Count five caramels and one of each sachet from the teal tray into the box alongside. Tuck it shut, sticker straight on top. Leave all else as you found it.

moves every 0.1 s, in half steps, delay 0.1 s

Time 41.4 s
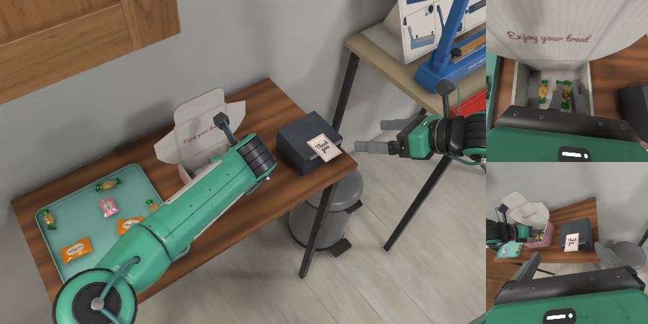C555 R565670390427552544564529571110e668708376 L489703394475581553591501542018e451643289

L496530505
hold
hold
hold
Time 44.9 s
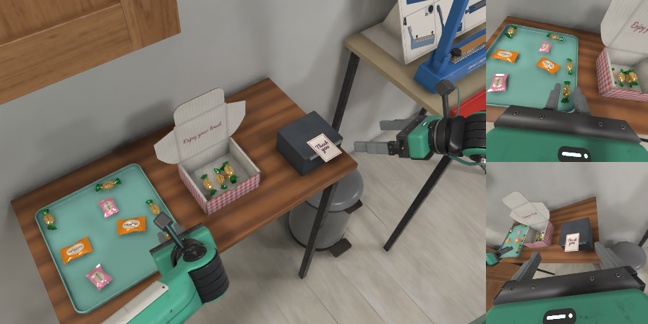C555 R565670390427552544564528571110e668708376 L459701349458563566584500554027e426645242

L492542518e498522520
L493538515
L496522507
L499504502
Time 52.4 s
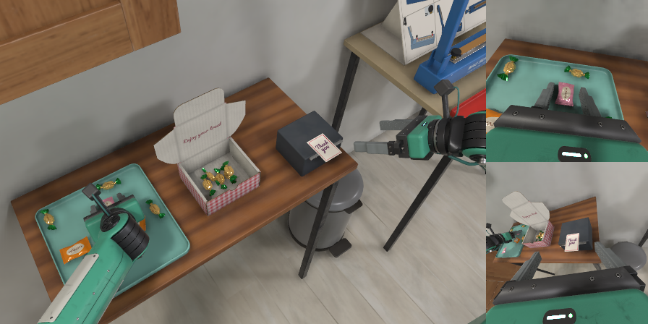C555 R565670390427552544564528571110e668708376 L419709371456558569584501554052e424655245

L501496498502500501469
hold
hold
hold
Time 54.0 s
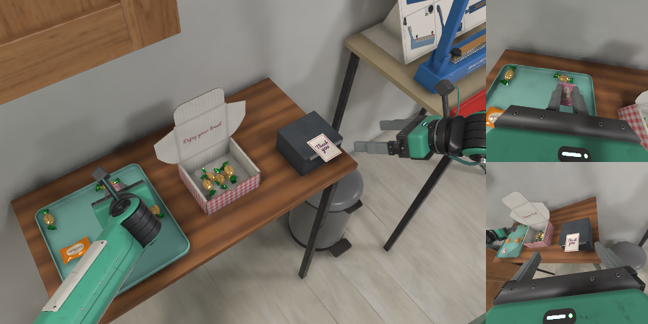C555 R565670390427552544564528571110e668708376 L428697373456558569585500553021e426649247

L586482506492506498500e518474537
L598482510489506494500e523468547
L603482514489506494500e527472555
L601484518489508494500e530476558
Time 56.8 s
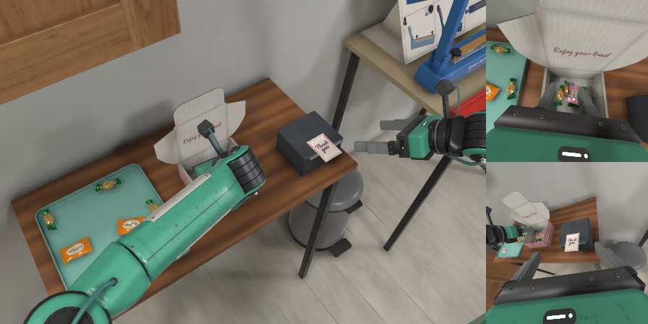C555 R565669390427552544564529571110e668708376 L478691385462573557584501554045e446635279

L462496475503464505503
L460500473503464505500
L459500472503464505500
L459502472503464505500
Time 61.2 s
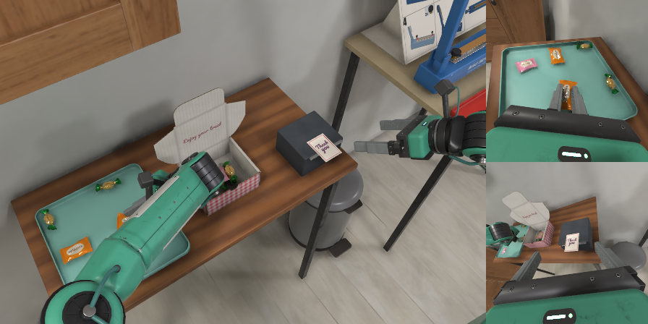C555 R565670390427552544564529571110e668708376 L437701358422560486482500598020e448639283

L530478503
L516490501
hold
hold
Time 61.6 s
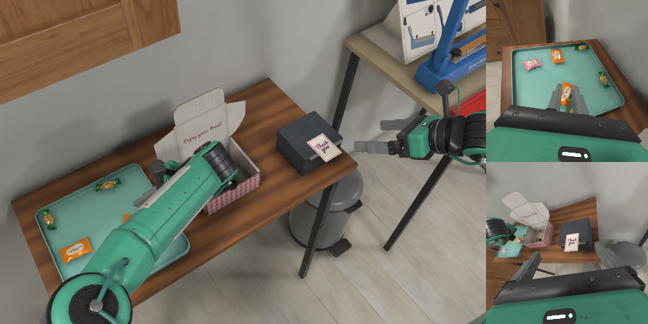C555 R565670390427552544564529571110e668708376 L442697359422560486482500598020e449637284

hold
L501498498
L510496501500506500500
L527492509499516497500
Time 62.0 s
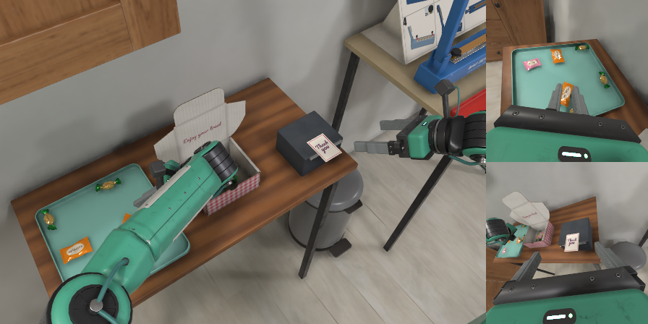C555 R565670390427552544564529571110e668708376 L443697359421560487484500599020e450637284

L543488518499526497500e511482504
L553486525497534495500
L557486526497536495500
L555488526498536493500
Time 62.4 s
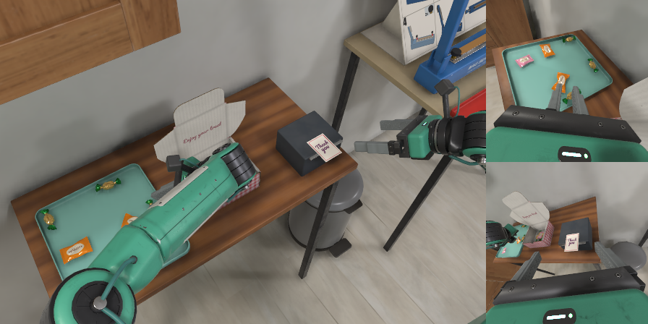C555 R565670390427552544564529571110e668708376 L454694364422562504507502600020e452633285

L552488527498538493500
L550488528497538495500
L553490532497536495500
L563490541498536493500
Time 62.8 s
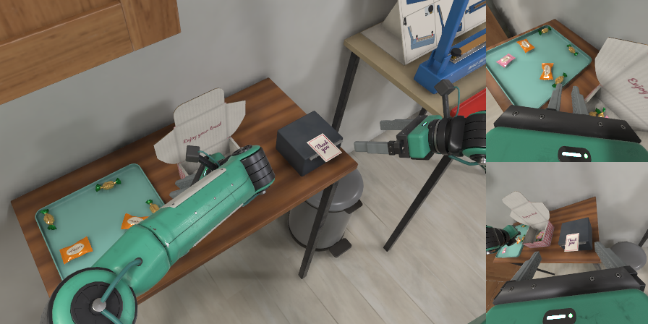C555 R565670390427552544564528571110e668708376 L465692371429566524535504593020e453632285

L565490548498538493500e518496516
L559492550497538495500
L554494549497538495500
L548502547498538493500
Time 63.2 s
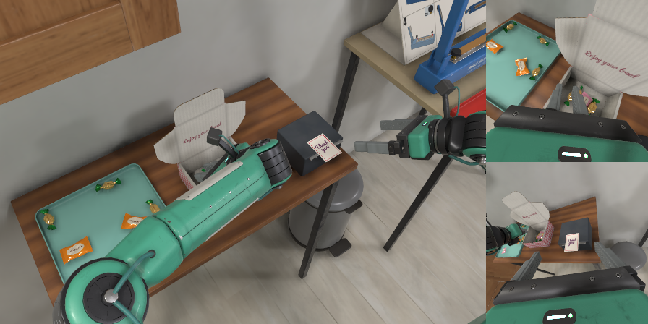C555 R565670390427552544564529571110e668708376 L479691383441569541561504579020e456631288

L539510544500538494500
L530520537500538494500
L522532530497536495500
L515544526497538495500
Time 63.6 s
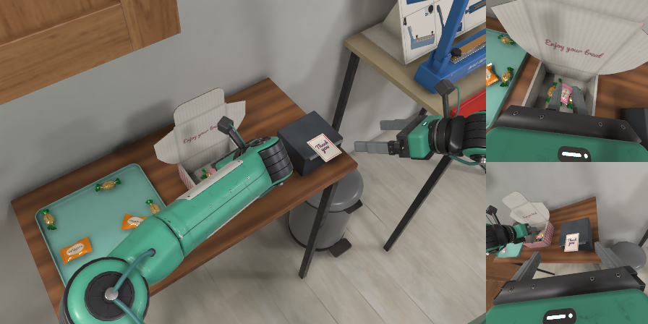C555 R565670390427552544564528571110e668708376 L486695392458572555581502559020e454637289

L509546518498534493500e478534495
L503542511499526496500
L501528504501518498527
L500512500
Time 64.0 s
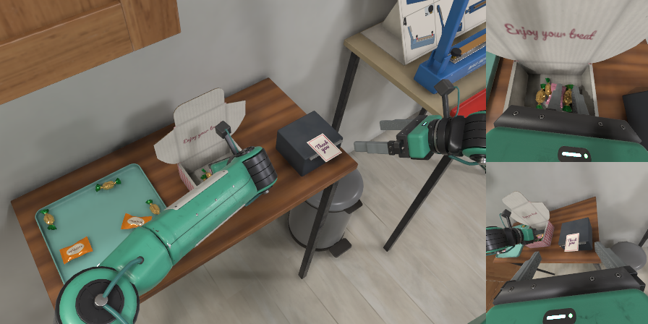C555 R565670390427552544564529571110e668708376 L488704396472574561591501541027e450643288

hold
hold
hold
hold
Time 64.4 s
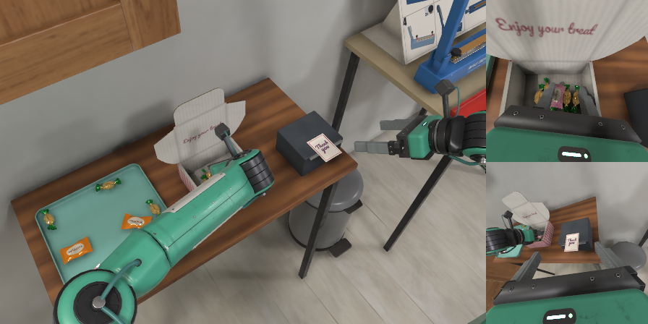C555 R565670390427552544564529571110e668708376 L488705396472574561591500540047e450643288

hold
hold
L499498497
hold
hold
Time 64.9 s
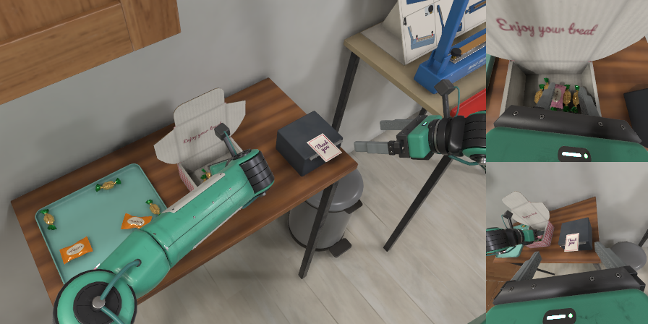C555 R565670390427552544564529571110e668708376 L488704395472574561591500540047e450643288

L499492496
L500466487
L498442479
L484438470502490501500
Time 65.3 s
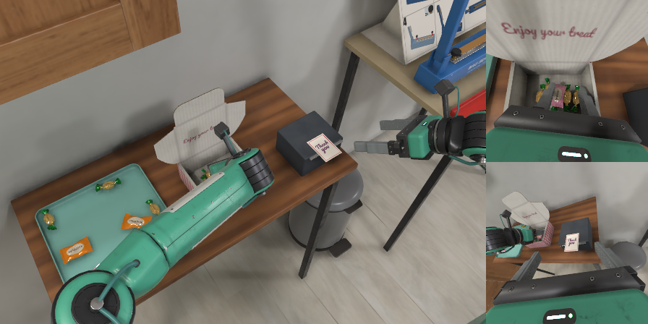C555 R565670390427552544564529571110e668708376 L487700394472574562591500540047e449640285

L469452465501478503500e497468478
L455474463503470505500e501472484
L450488461505464506500
L446496460505462506500
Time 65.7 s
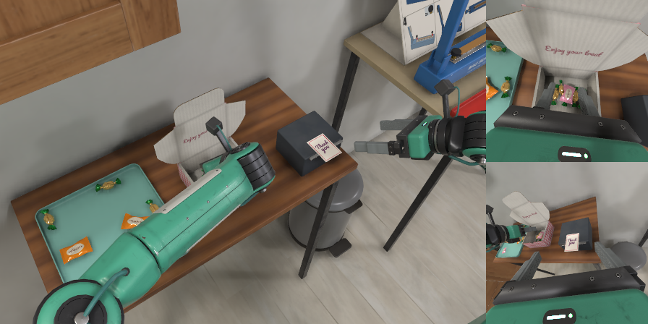C555 R565670390427552544564529571110e668708376 L480692387460572557583501556047e448634281

L442502458504464508500
L441504456504464508500
L442504456505462506503
L442504456505462506500e499496497
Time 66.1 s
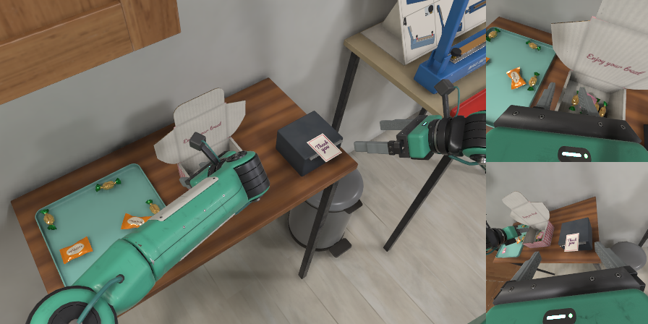C555 R565670390427552544564529571110e668708376 L467692378443568546564502577047e447633278

L442502456505462506500
L444502457505462506500
L444504457502462507500
L443504455502464507500
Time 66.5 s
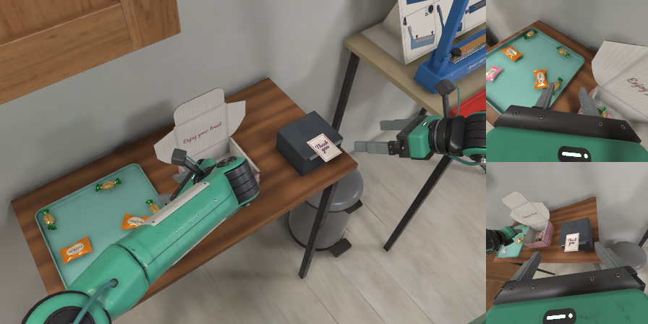C555 R565670390427552544564529571110e668708375 L455693369429564529539502592050e446633277

L447502456505464506500
L455500463505470506500e499502497
L467502471503478505500
L484500484501488503500
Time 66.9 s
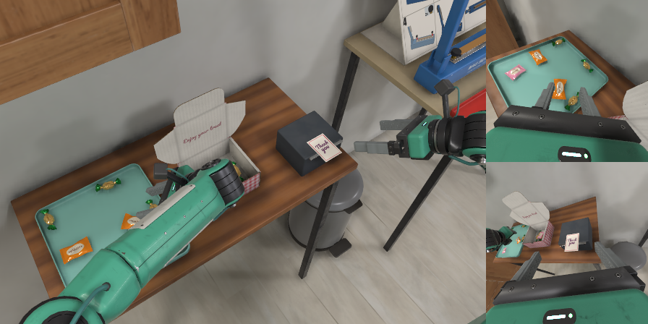C555 R565670390427552544564528571110e668708376 L444694360421560512516500599050e444634275

hold
hold
hold
L499498497
L495508496500500500503
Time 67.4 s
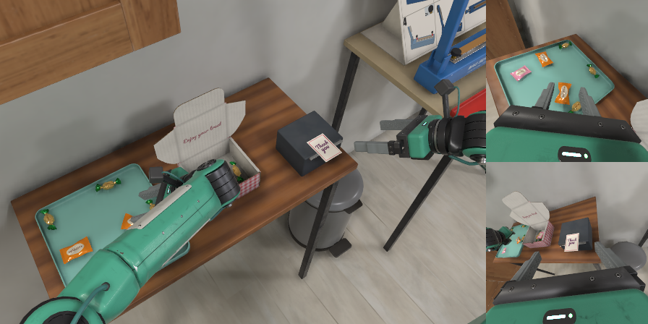C555 R565670390427552544564529571110e668708376 L443694359421560510512500599050e444634276

L488528498
L482542498
L480548498
L479544500
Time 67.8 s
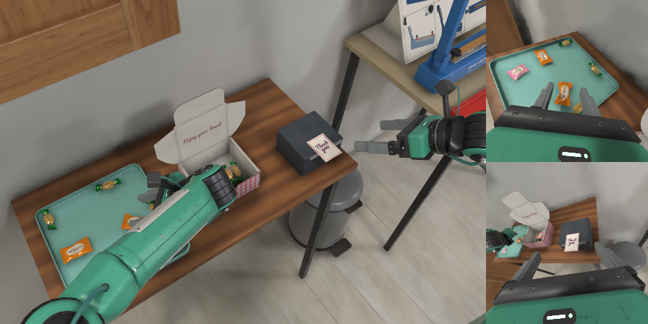C555 R565670390427552544564529571110e668708376 L440701359420560509512500599053e443639276

L482542498
L486530498
hold
L499500497
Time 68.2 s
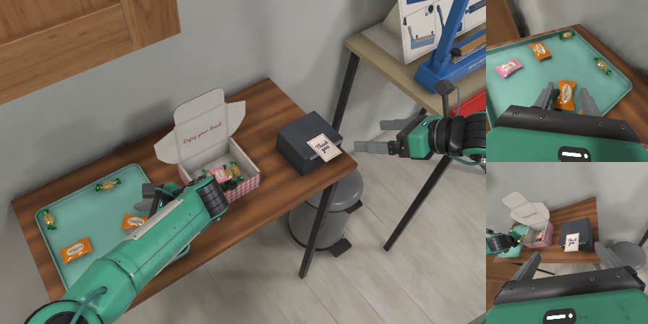C555 R565670390427552544564529571110e668708376 L436710360420560509512500599053e441643277

L501496498500500500465
L501498498
hold
hold
hold
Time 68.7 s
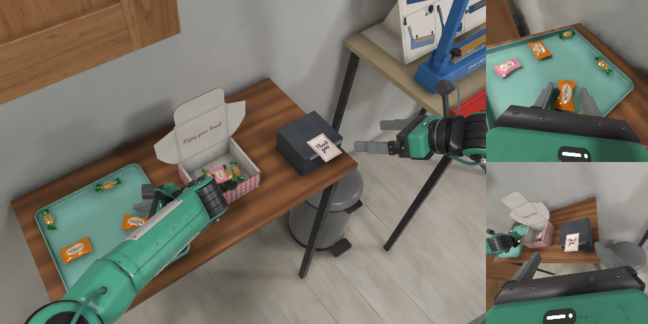C555 R565670390427552544564529571110e668708376 L437710360420560509512501599053e441643277

hold
hold
hold
L499496497
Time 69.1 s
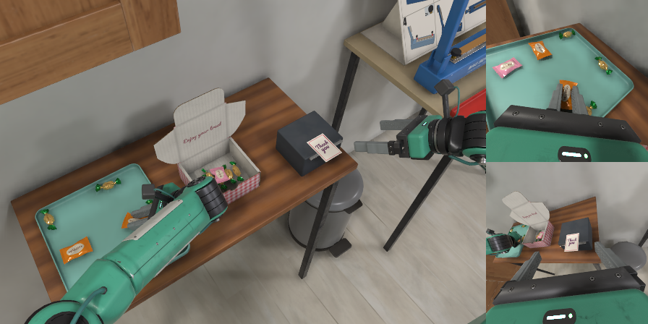C555 R565670390427552544564529571110e668708376 L437709360420560509512501599019e441643277

L499480497
L501462498e504478495
L505454506e509474499
L508454515
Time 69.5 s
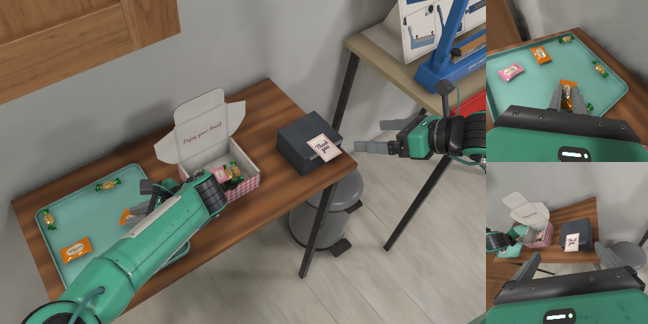C555 R565669390427552544564529571110e668708375 L437703360421560510512500599019e442639276

L510464522
L512472523
L508484513
hold
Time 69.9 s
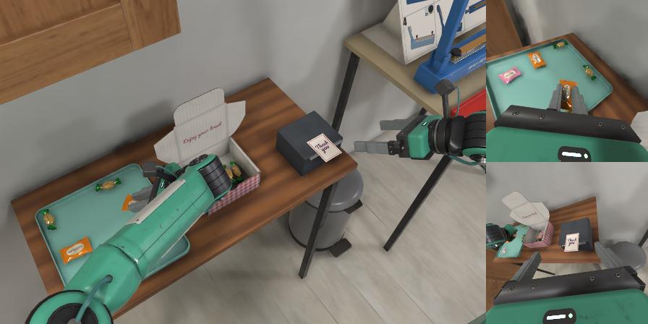C555 R565670390427552544564529571110e668708376 L439697365421560509512501599019e445637279

hold
hold
hold
hold
hold
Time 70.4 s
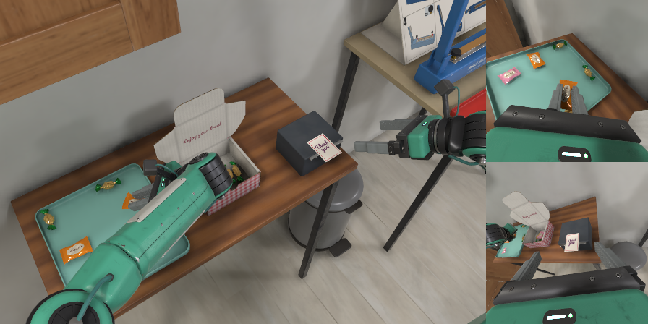C555 R565670390427552544564529571110e668708376 L439697365421560509512501599019e445637279

hold
L523494505499512497500
L550488514499522496500
L567482521497530495500
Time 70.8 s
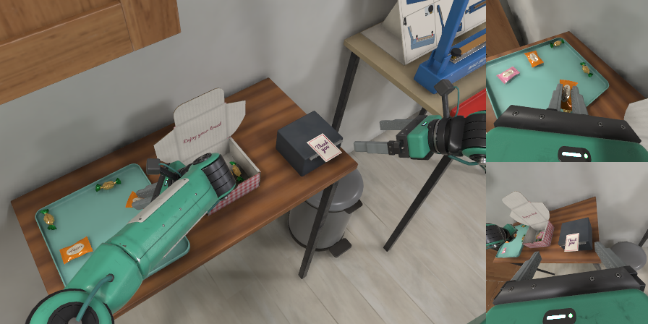C555 R565670390427552544564529571110e668708376 L444696366423561516520501598019e446636279

L574482526495534494500
L572486525495536494500e511486506
L571488527496538492500e511488506
L575486534496538492500e515492513
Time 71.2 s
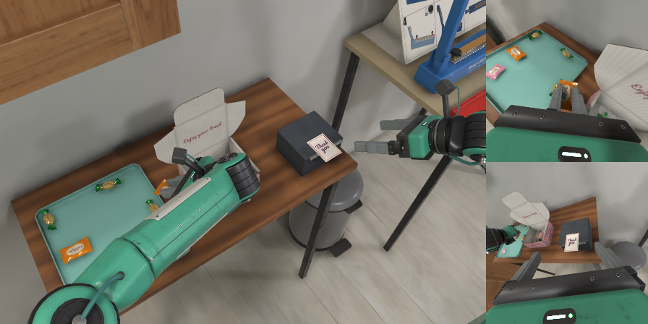C555 R565670390427552544564529571110e668708376 L461693373432565534546503589019e448632280

L581486543495536494500
L583488549497536495500
L575494553498536493500
L561504551496538492500
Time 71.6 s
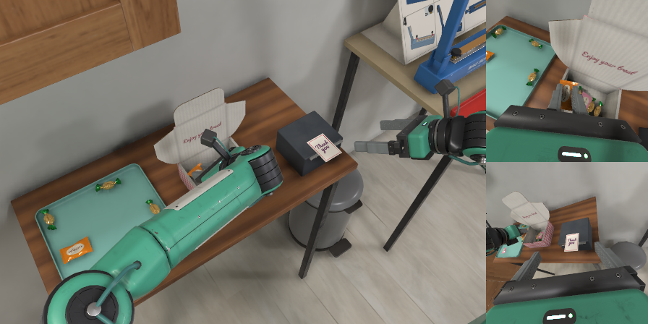C555 R565670390427552544564529571110e668708376 L478691384446569549569503572019e452633285

L551518546496538492500
L536536539496538492500e496528511
L524548531497536495500
L508550519497530495500
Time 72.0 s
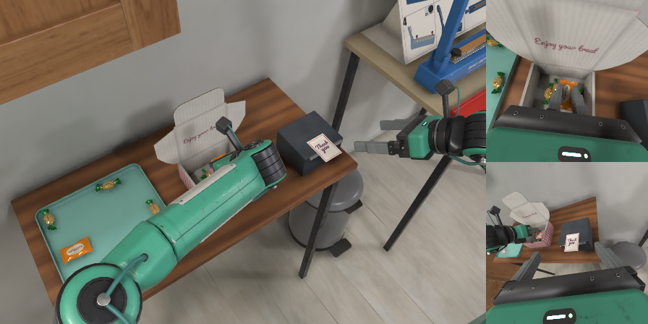C555 R565670390427552544564529571110e668708376 L487698393465573559587502550019e452638288

L501546511497524495529
L499526504
hold
hold
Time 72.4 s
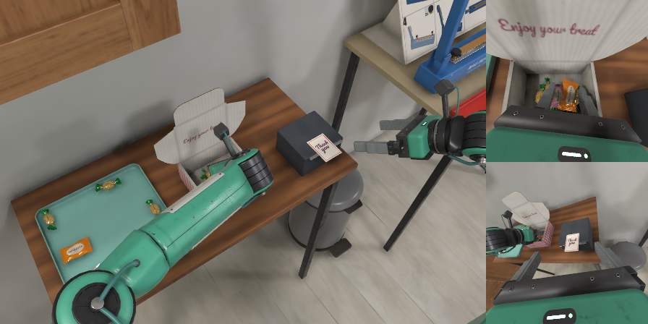C555 R565670390427552544564529571110e668708376 L487704395472574561591500541048e450643288

hold
hold
hold
hold
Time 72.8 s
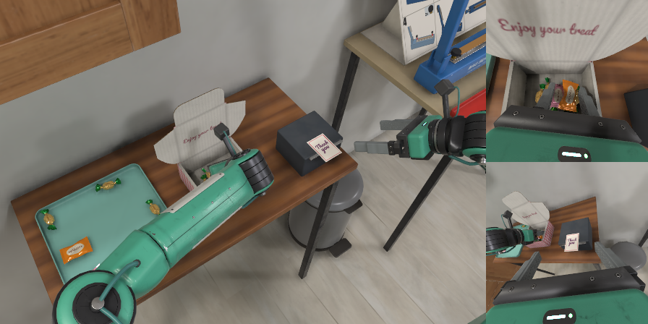C555 R565670390427552544564528571110e668708376 L487704395472574561591500541048e450643288

L502468492
R496498499500498500495 L505438485500502500500
R482496503503490497500 L498424479500508500500
R465496510504480493492 L486426479498514499500e484466464
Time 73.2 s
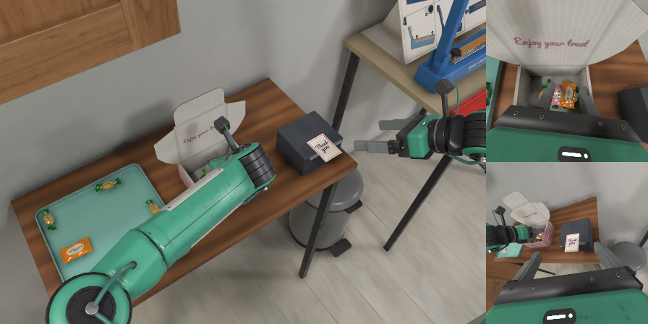C555 R564670391426553542562527574105e667708376 L488694393474574562592501538048e448638284

R452496518506472489500 L476440482496522499500
R445496522506468487493 L472454483496532501497
R443496522508466488500 L466466483496536501500
R443496522507464490493 L462466482496536501500
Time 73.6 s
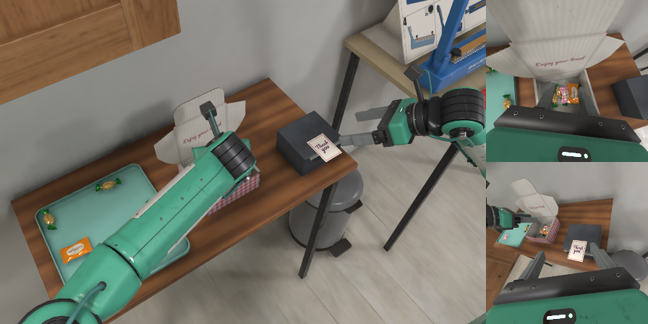C555 R552669396423558527545519587091e656707382 L482683389487576564599502517045e442636274

R445496522507466490500 L460466481496536501500
R445496522508466488494 L460466481496538501500
R445496522508466488500 L460468481496538501500
R447496523506466487493e426484521 L460468481496536501500
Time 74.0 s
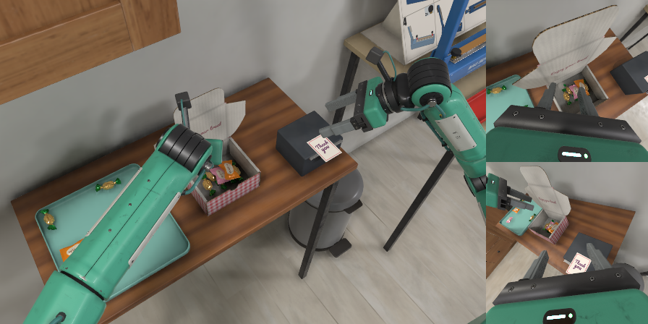C555 R539669401424564510521510597078e643703387 L473676385505578562599503489045e436640265

R447496523506466489500 L460466481496536501497
R447496523507466490493 L460466481495536503500
R447496523508466488500 L460470481495536503500
R448496523508466488493 L464472482496536501500
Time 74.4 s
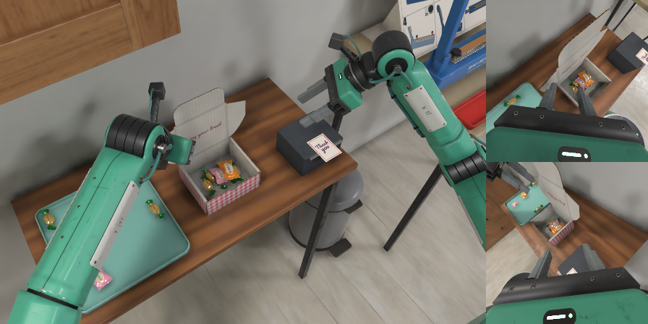C555 R527668407430571493495505600064e627697391 L463669381520581555592503462042e433644262

R448498523508466488500 L464476487496536501500
R448498523508466488493 L467482492496536501500
R448496523507466490500 L468486494495538503500
R448496523507466490493 L467492498495536503500
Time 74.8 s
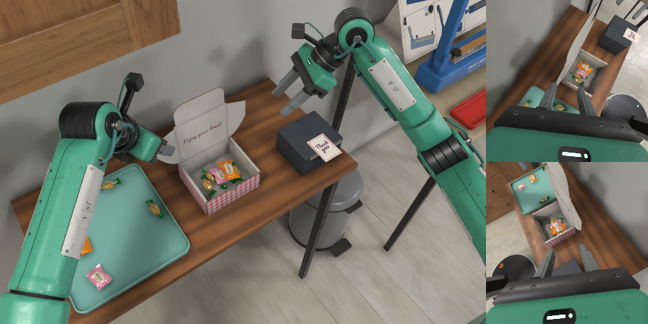C555 R516668413440578480469501595050e611687392 L456665379534583545578502437042e434646265

R450496526508466488500e435420498 L468502507496536501500
R452496525508468488497e437418493 L470508514497534501500
R461494523507474492500e435436488 L476514515497528503500
R470498516504480493500 L485514514497522501500
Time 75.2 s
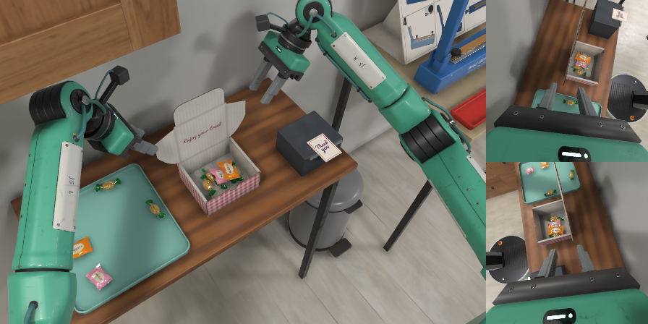C555 R505668419453584471447500585040e597672390 L449667382543584533560501420042e439648276

R486496506 L495508509497512501500
R498498499503498499500
hold
L501496496502500501500
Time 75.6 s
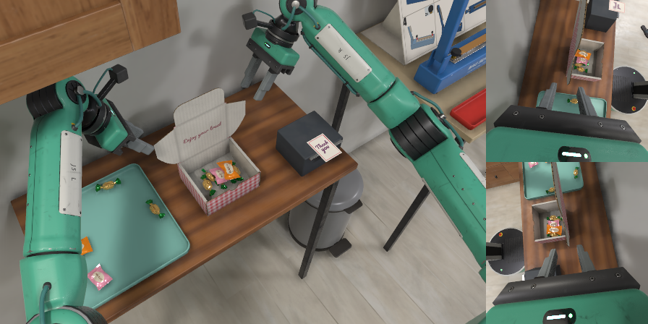C555 R503667420457585470443500582040e593668389 L448668383544585529555500417042e441648279

hold
hold
hold
L504498499
R503496497
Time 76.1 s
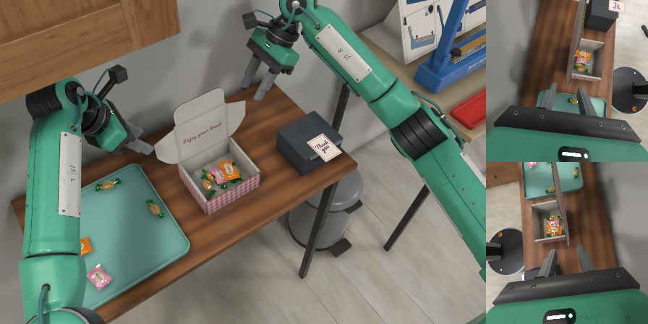C555 R503668420456585470443500582040e593668389 L448668383544585530555500417042e441648279

hold
hold
hold
R494514494 L510514503
R487532489 L519528506500498500500
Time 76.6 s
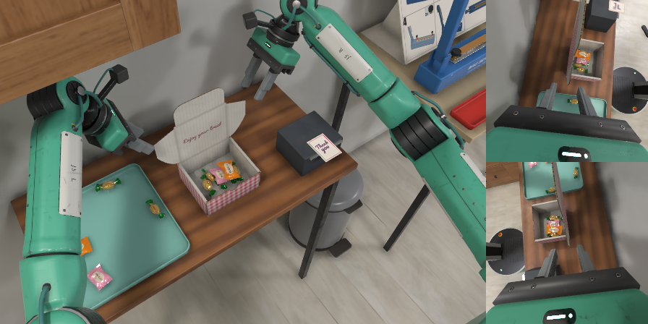C555 R503668420456585470443500582040e593669389 L448669384544585530555501417042e441649279

R483542488 L520536509
R481540488 L520536509
R483536488500502500500 L521532507
R485532489 L517526505
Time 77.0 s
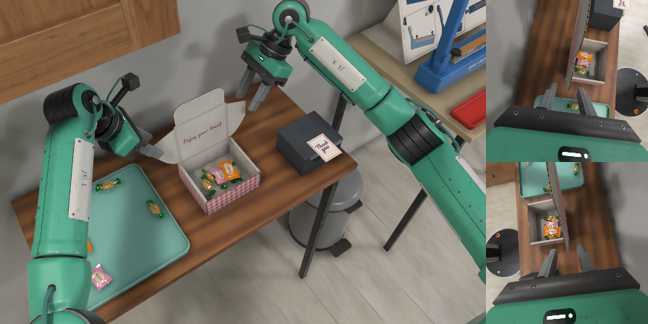C555 R499677418456585470443500582040e592675389 L453677386544585530556500417042e440653279

R492518493 L510516503500498500500
L504504499
hold
R501496498500500500460 L503496497500500500460
